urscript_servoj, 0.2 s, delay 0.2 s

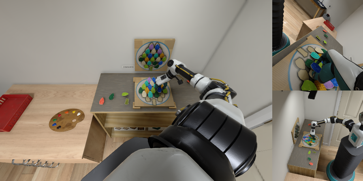R joints -2 61 73 98 -70 -81, 337 -536 77, -1 -2 -100, 56 83 -2, 15, tips 17 26 124, 16 68 125, 7 44 67, -10 41 60, -22 40 54. Torso joints 451. Base. Head -40 52. Camera 47 -55 746, 47 -39 -79, -64 -77 0
servoj([-0.0356, 1.0612, 1.2658, 1.7119, -1.2276, -1.4159])
rq_move(215)
set_thumb([0.017, 0.026, 0.124])
set_index([0.016, 0.068, 0.125])
set_middle([0.007, 0.044, 0.067])
set_ring([-0.010, 0.041, 0.060])
set_little([-0.022, 0.040, 0.054])
set_torso([0.451])
set_base([0.000, 0.000, 0.0000])
set_head([-0.6994, 0.9067])

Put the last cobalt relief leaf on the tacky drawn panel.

servoj([-0.0375, 1.0632, 1.1794, 1.7447, -1.3364, -1.6286])
rq_move(255)
set_thumb([0.016, 0.029, 0.124])
set_index([0.016, 0.064, 0.124])
set_middle([0.007, 0.044, 0.068])
set_ring([-0.010, 0.042, 0.060])
set_base([0.000, 0.000, -0.0004])
set_head([-0.6983, 0.9058])
